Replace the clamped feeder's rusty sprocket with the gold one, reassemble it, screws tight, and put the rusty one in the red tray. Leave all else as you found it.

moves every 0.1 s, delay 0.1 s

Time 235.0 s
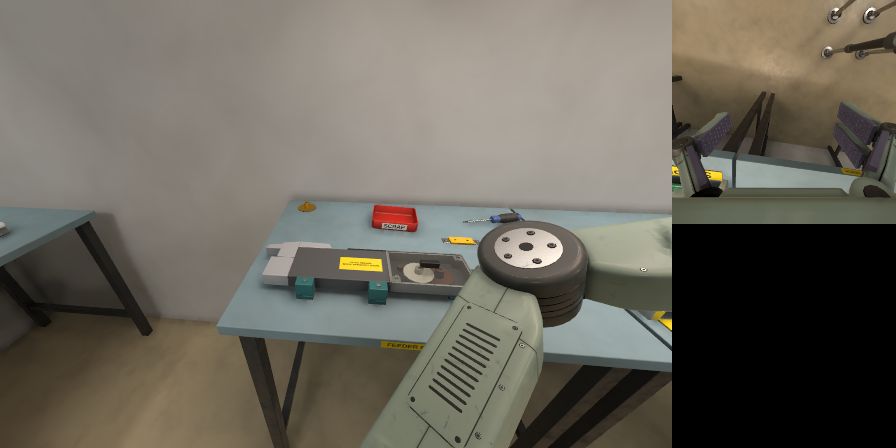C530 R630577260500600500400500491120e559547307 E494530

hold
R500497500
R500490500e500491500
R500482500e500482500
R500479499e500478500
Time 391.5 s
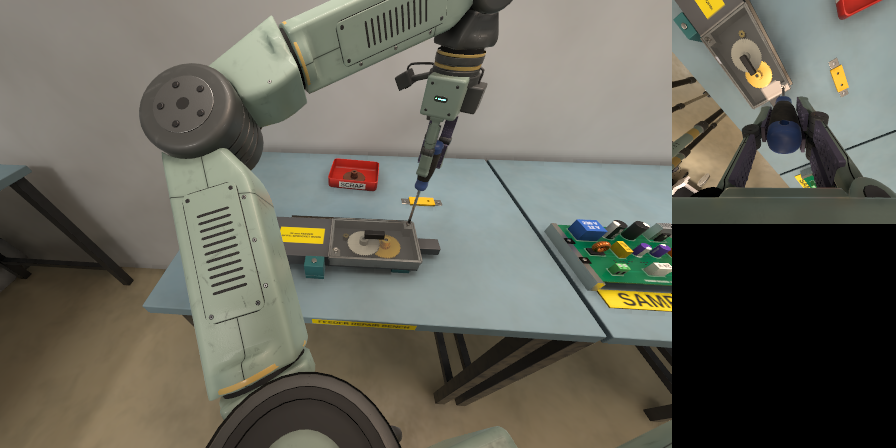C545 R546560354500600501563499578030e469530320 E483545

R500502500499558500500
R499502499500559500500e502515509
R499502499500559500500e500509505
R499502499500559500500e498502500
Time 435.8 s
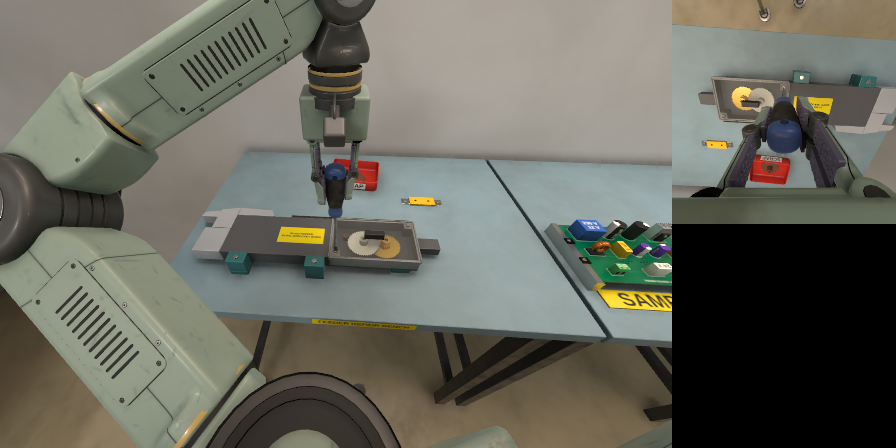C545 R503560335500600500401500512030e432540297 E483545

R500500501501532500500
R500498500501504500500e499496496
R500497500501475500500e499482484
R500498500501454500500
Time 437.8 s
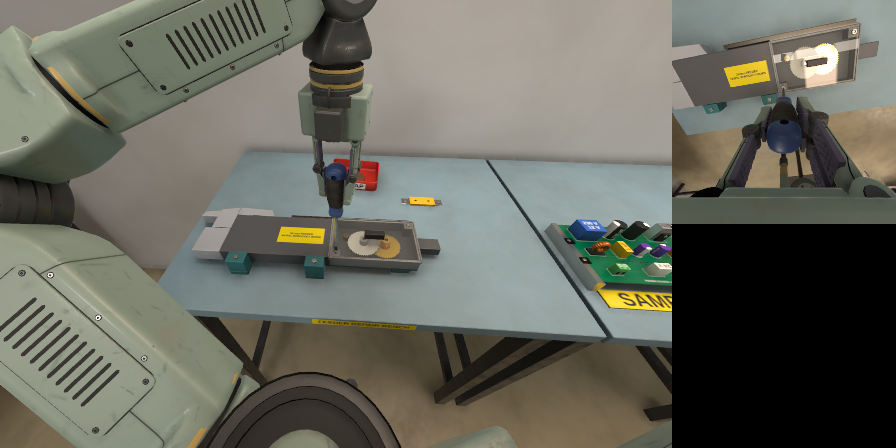C545 R504560335500600500599500487030e433529288 E483545

R500499501500443500500e500500501
R500499501500443501500e501496497
R499500500500444501500e501499499
R499500500500446500500e499504502
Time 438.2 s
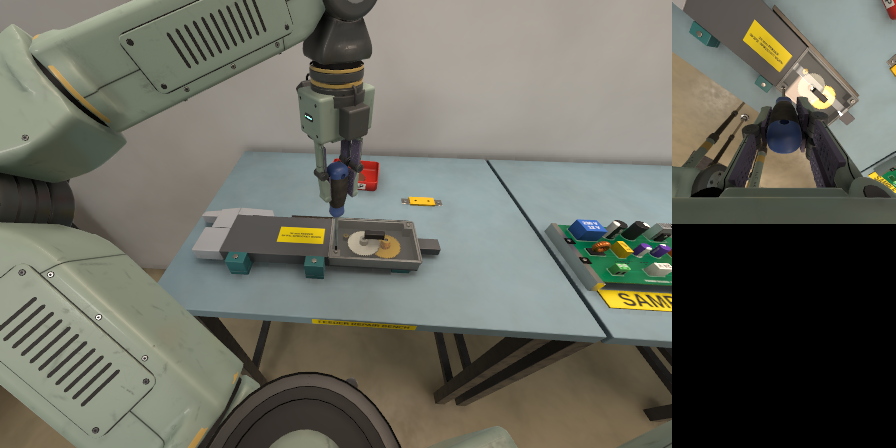C545 R504560335500600500574500567030e433529288 E483545

R500502500500468500500
R500503500500489500500e499501501
R500502500
hold
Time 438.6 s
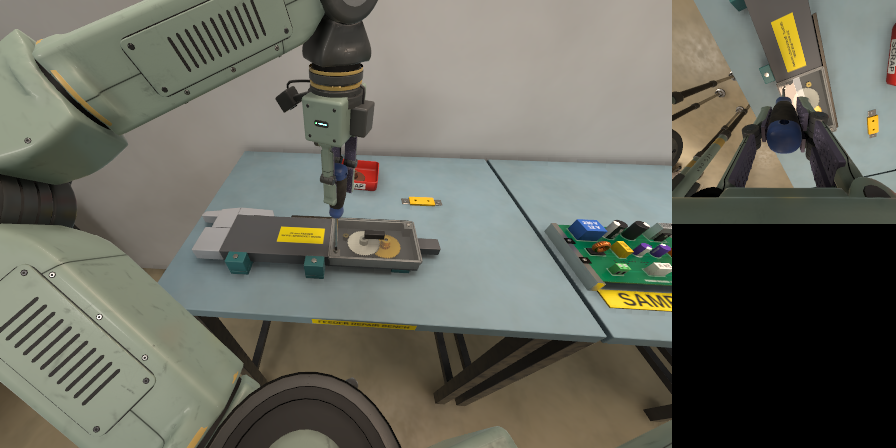C545 R503560335500600500542500591030e432529289 E483545

hold
R500501500500524500500
R501501500500549500500
R501501500500557500500e499523521
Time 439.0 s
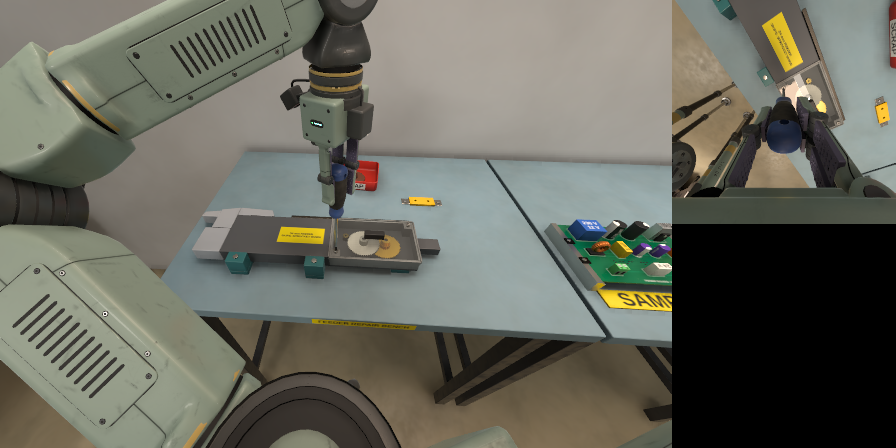C545 R503560335500600500563500578030e432532291 E483545

R500501500500558500500e499512510
R500501499500558499500e499505503
R500501500500558500500e499503501
R500501500499557500500e500503502
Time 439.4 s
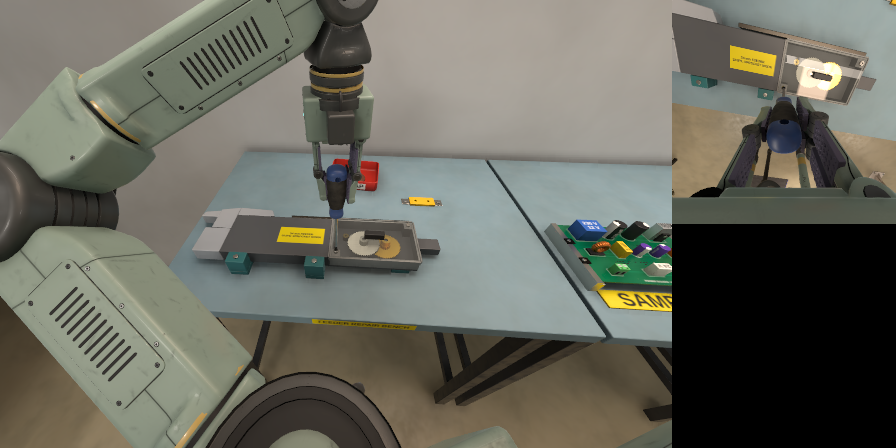C545 R504560335500600500600500502030e432538296 E483545

R500501500499558500500e500502501
R500501499500557500500e499501500
R499502499500558500500e499500499
R499501500500558500500e499498497
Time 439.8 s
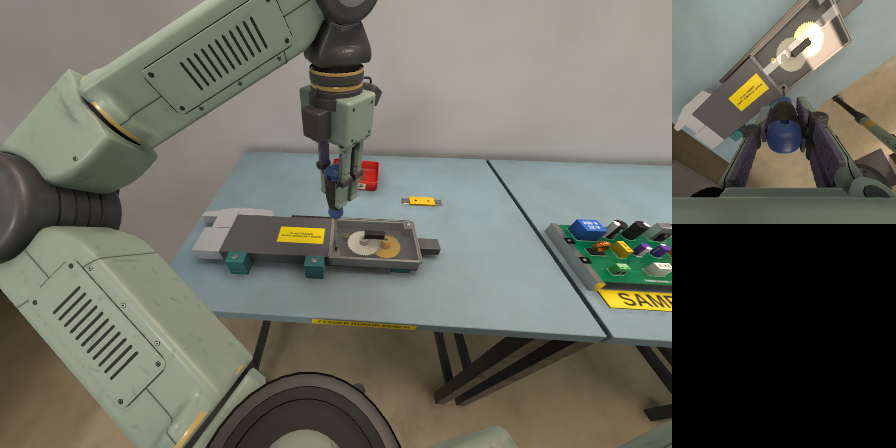C545 R504560335500600500566500425030e432539297 E483545

R499501500500558501500e500497497
R499501500500557501500e500498499
R499501500500558501500e500499500
R499501500500557501500e500500500
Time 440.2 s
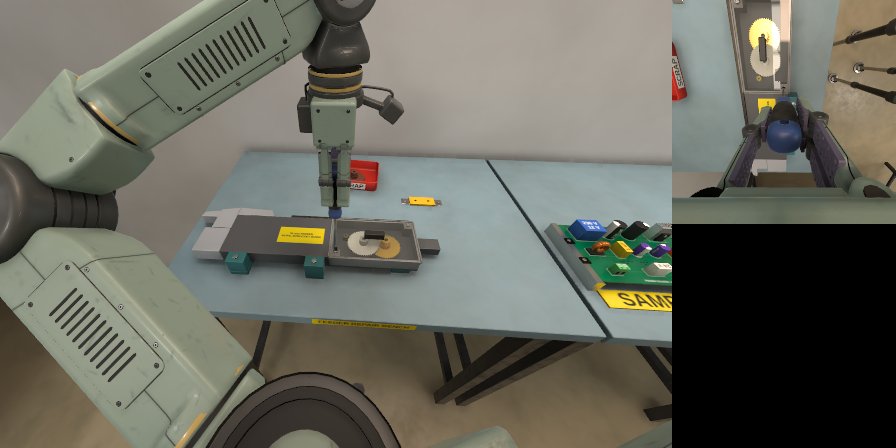C545 R503561335501600500483500402030e431539296 E483545

R499501501500557501500e500502501
R499501501500557501500e500498498
R499501501500558501500e500497498
R499501501501558500500e499500499
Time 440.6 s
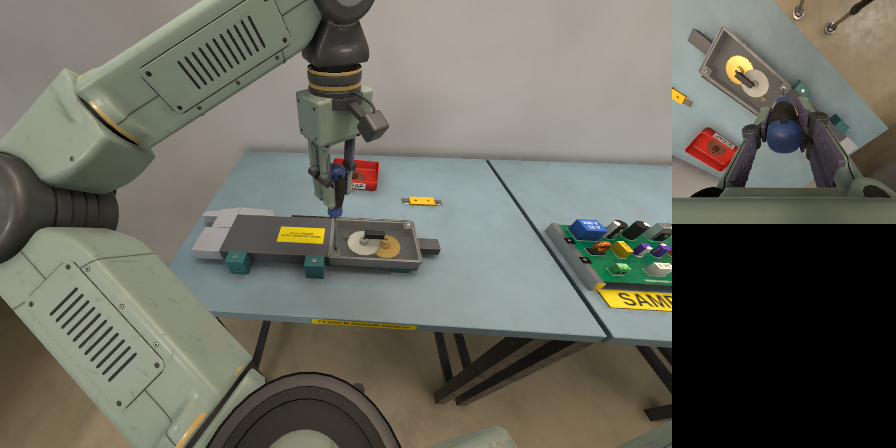C545 R503560335500600499413500450030e432539296 E483545

R499501501501556500500e500501500
R500501501501558500500e501500501
R500501501501554501500e501503504
R500500501501531500500e501501502
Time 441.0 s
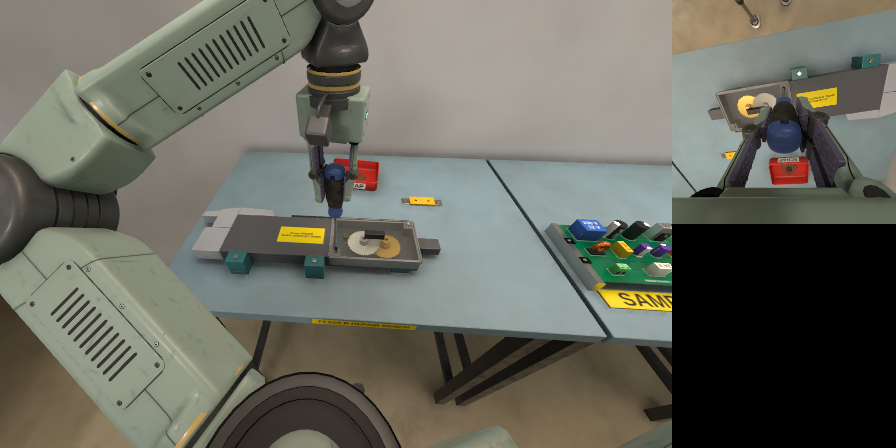C545 R503560335500600499406500533030e431539297 E483545

R500498501501504500500
R500498500501475500500
R500498499501453501500
R500499499501445501500
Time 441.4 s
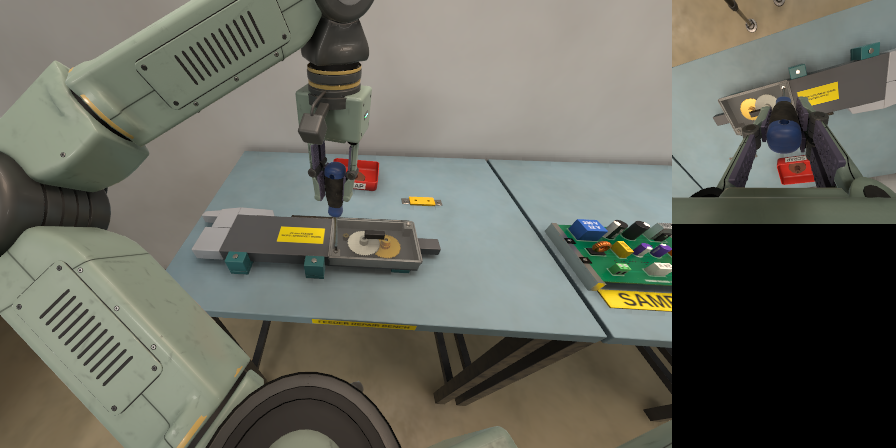C545 R503560335500600499403501524030e432537295 E483545

R501499500501445500500e502483485
R500499500500444500500e500499499
R500500500500443500500e500502502
R501500500500443500500e500500500
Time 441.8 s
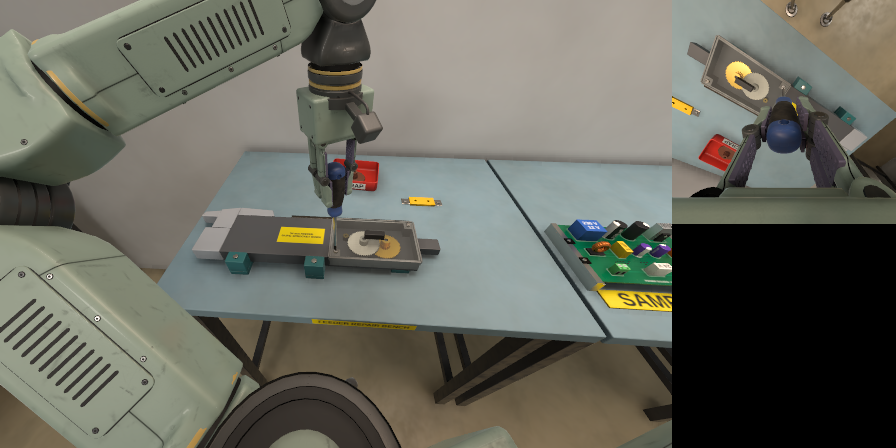C545 R503560335500600500418500442030e432529288 E483545

R501500500500443500500e500498498
R500500500500444500500e500500500
R500500500500444500500e500501501
R501500500500444500500e500501501
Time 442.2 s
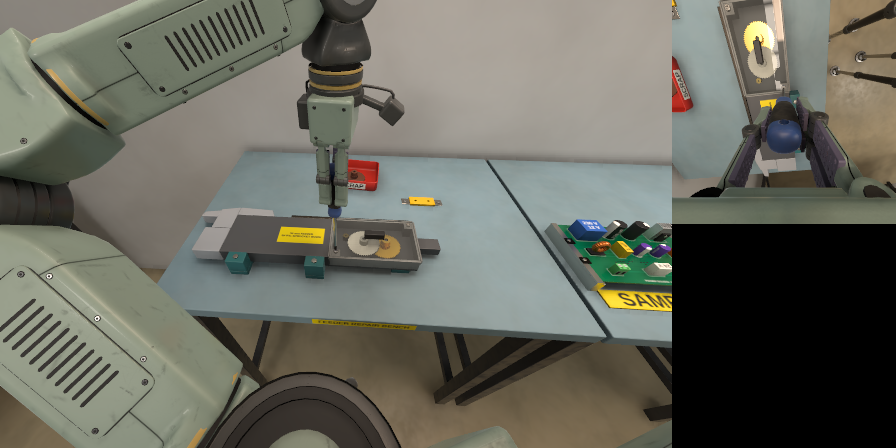C545 R503560335500600500492500400030e432529288 E483545

R501499500500443500500e500500501
R500499500500443500500e500499500
R500500500500444500500e501501502
R500500501500443501500e500502502
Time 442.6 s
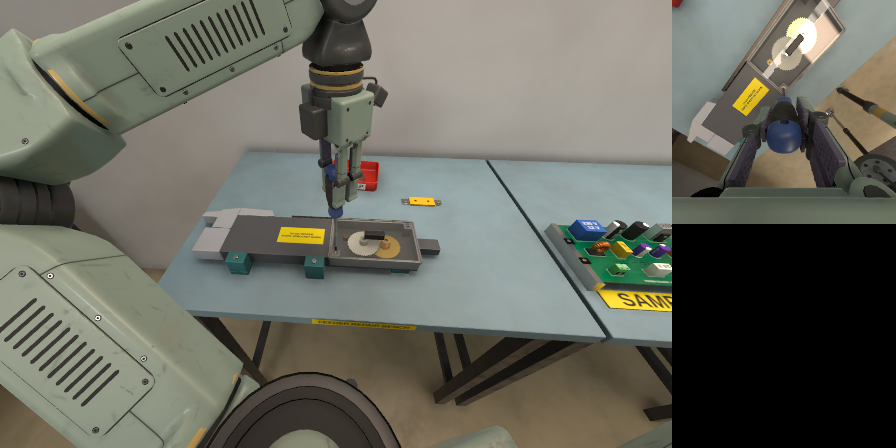C545 R504560335500600500571500430030e432529288 E483545

R500500501500443500500e501500501
R500500500500443500500e500498498
R500500500500443500500e500501501
R500500501500444500500e500502502
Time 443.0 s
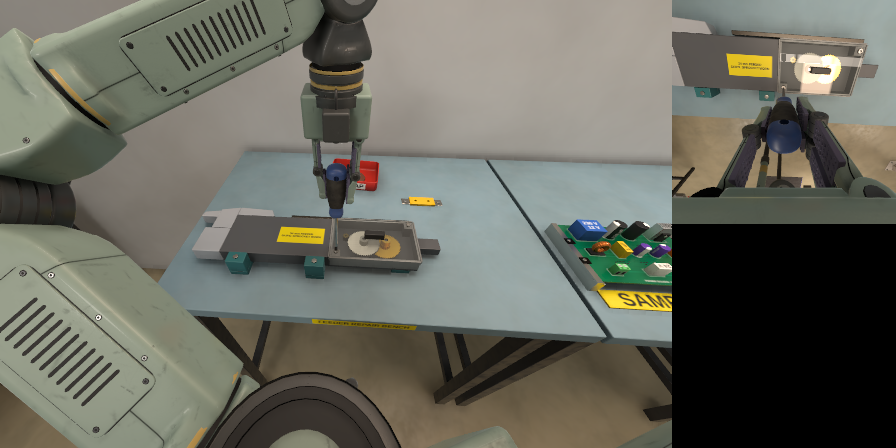C545 R504560335500600500600500508030e433529288 E483545

R500500501500442500500e501499500
R499499500500442500500e501497497
R499500500500448500500e500498498
R500502500500467500500e499504503
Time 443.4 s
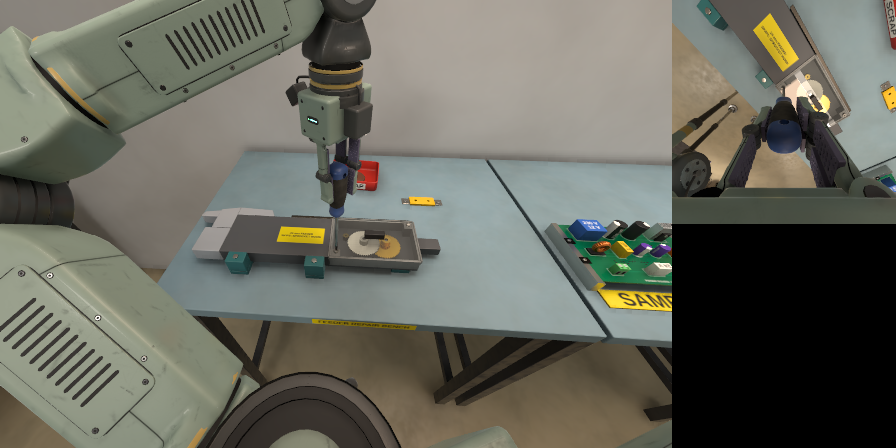C545 R503560335500600500558500581030e433529288 E483545

R500503500e498508507
R500502500500499500500e498507505
hold
hold
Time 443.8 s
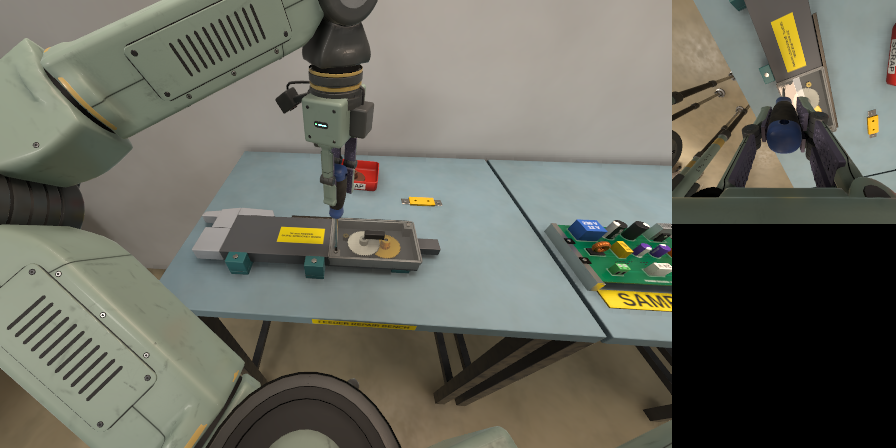C545 R503560335500600500542500591030e432531290 E483545

hold
R501501500500524500500
R501501500500549500500
R500501500500557500500e499521519
R500501500500557499500e499509506
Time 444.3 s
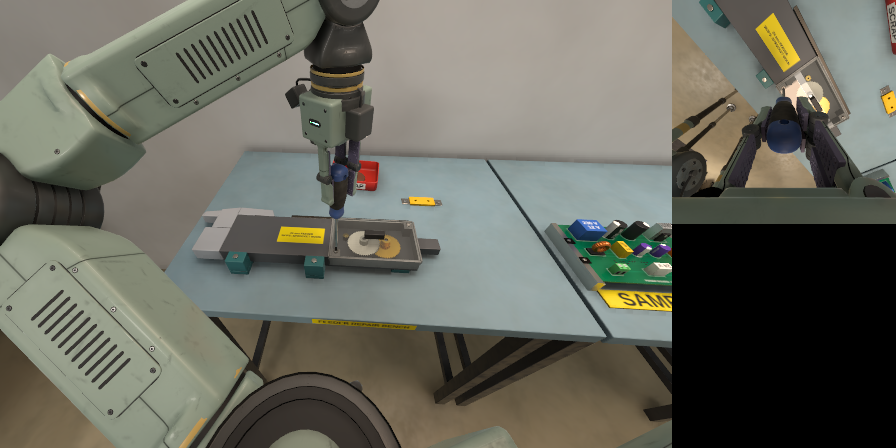C545 R504560335499600500572500570030e432536295 E483545

R500501500500557500500e499502500
R500501500500557500500e500500500
R500502500500558500500e499501500
R500502499500558500500e499498497
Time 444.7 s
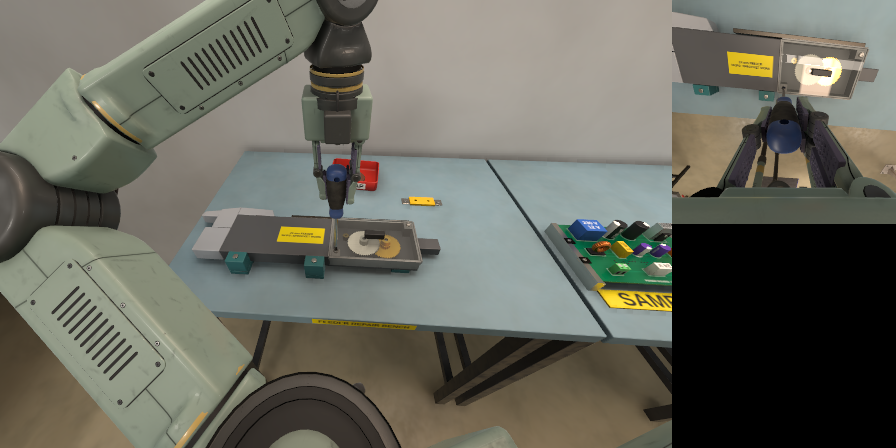C545 R504560335500600500600500491030e432539297 E483545

R500502499500557500500e500497497
R500502500500557500500e500500500
R499502500500558501500e500502502
R499502500500558500500e500503502
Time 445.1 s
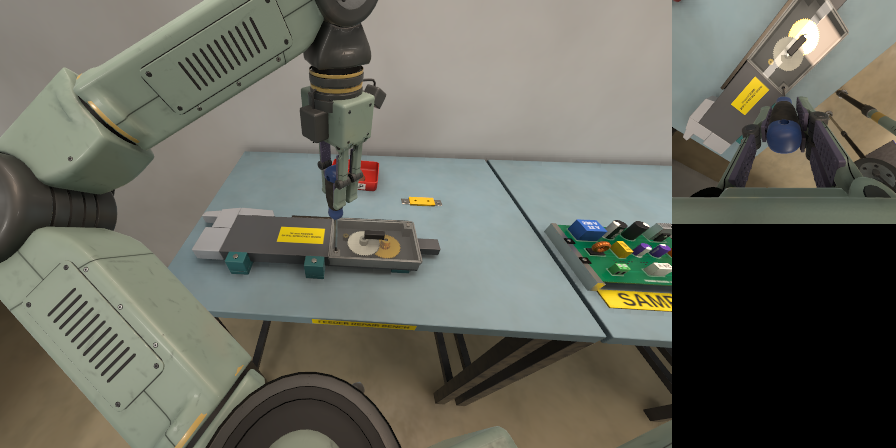C545 R504561335500600500557500418030e432538296 E483545

R499502500500557500500e500501500
R499502500500558501500e500499499
R499502500500557501500e500497498
R499502501500555501500e500496496
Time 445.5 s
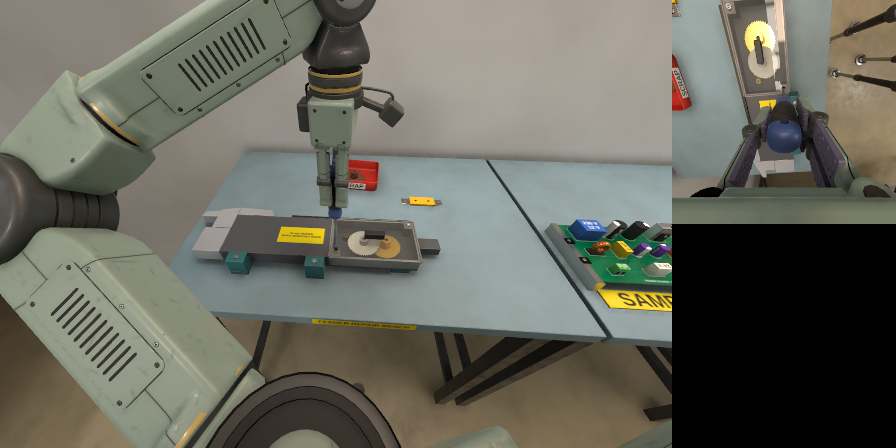C545 R503561335501600500473500404030e431539297 E483545

R500500500500498500500e500500500
hold
hold
hold
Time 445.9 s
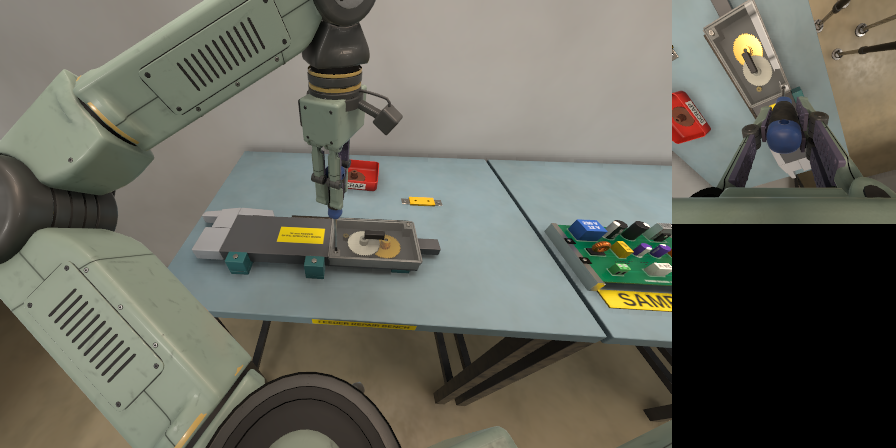C545 R503561335501600500454500411030e431539296 E483545

hold
R499501501500507500500
R499502501500514501500e500501501
R499502500500517501500e500496496
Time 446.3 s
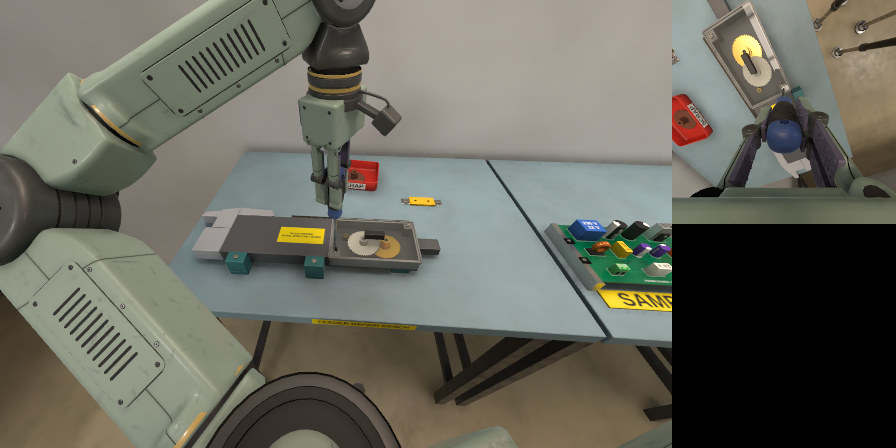C545 R503561335501600500448500415030e431539297 E483545

R499502500500518501500e499498497
R499502500500517501500e499498498
R499502501500516501500e500495496
R500502500500511501500
